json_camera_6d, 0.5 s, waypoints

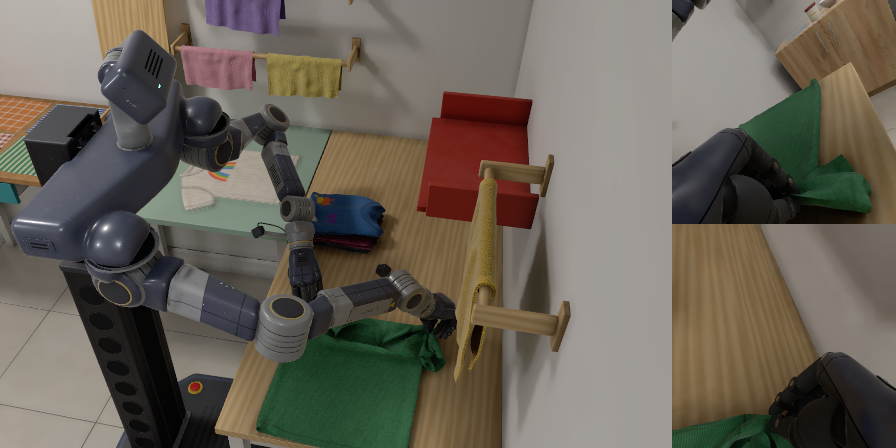R 224 243 1469, 0 76 65, 81 -38 44, 0, tips 16 43 125, 22 55 127, 3 51 125, -13 47 121, -28 49 109. L -87 200 1523, 4 92 40, -12 -39 91, 0, tips 14 -38 125, 21 -50 126, 2 -48 126, -13 -47 121, -27 -49 109. Base. Camera 1982, 0 -77 -64
{"right": {"position": [0.224, 0.243, 1.469], "rotation": [-0.580, -0.525, 0.623, 0.815, -0.376, 0.441], "gripper": 0.000, "thumb": [0.016, 0.043, 0.125], "index": [0.022, 0.055, 0.127], "middle": [0.003, 0.051, 0.125], "ring": [-0.013, 0.047, 0.121], "little": [-0.028, 0.049, 0.109]}, "left": {"position": [-0.087, 0.200, 1.523], "rotation": [-0.991, 0.086, -0.098, -0.124, -0.390, 0.912], "gripper": 0.000, "thumb": [0.014, -0.038, 0.125], "index": [0.021, -0.050, 0.126], "middle": [0.002, -0.048, 0.126], "ring": [-0.013, -0.047, 0.121], "little": [-0.027, -0.049, 0.109]}, "base": [0.000, 0.000, 0.000]}

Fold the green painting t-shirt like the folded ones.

{"right": {"position": [0.237, 0.211, 1.514], "rotation": [-0.512, -0.554, 0.656, 0.859, -0.313, 0.406], "gripper": 0.000, "thumb": [0.020, 0.078, 0.106], "index": [0.019, 0.033, 0.116], "middle": [0.005, 0.042, 0.120], "ring": [-0.013, 0.047, 0.121], "little": [-0.028, 0.049, 0.109]}, "left": {"position": [-0.075, 0.168, 1.567], "rotation": [-0.993, 0.076, -0.090, -0.112, -0.380, 0.918], "gripper": 0.000, "thumb": [0.019, -0.073, 0.107], "index": [0.019, -0.031, 0.117], "middle": [0.005, -0.038, 0.120], "ring": [-0.013, -0.047, 0.121], "little": [-0.027, -0.049, 0.109]}, "base": [0.000, 0.000, 0.000]}
